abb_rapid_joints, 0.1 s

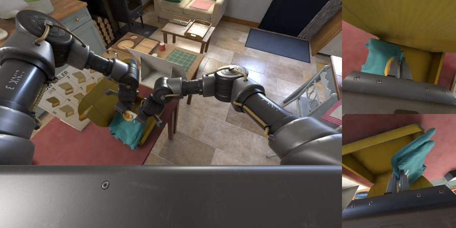R joints 71 -5 -101 86 -48 -25 105, 445 170 159, 15 48 -86, -90 43 9, 8. L joints 94 13 -134 100 -68 -11 60, 498 268 158, 10 38 -92, 90 -43 -9, 8. Torso joints 895. Base. Head 0 60. Camera 117 0 774, 50 0 -87, 0 -100 0
T_ROB_R: MoveAbsJ [70.7,-4.6,-100.7,85.9,-47.5,-24.8,105.2], vmax, fine, tool0;
T_ROB_R: g_MoveTo 7.9;
T_ROB_L: MoveAbsJ [93.7,13.2,-134.5,99.7,-68.3,-10.7,59.7], vmax, fine, tool0;
T_ROB_L: g_MoveTo 7.8;
Set_torso [895.3];
Set_base [0.0,0.0,0.0];
Set_head [0.0,60.0];

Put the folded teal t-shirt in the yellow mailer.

T_ROB_R: MoveAbsJ [69.6,-3.5,-101.5,82.5,-44.9,-22.8,101.1], vmax, fine, tool0;
T_ROB_R: g_MoveTo 7.7;
T_ROB_L: MoveAbsJ [90.4,12.5,-132.2,93.1,-69.1,-11.0,55.4], vmax, fine, tool0;
T_ROB_L: g_MoveTo 7.6;
Set_base [-0.1,0.0,0.0];
Set_head [0.1,60.0];
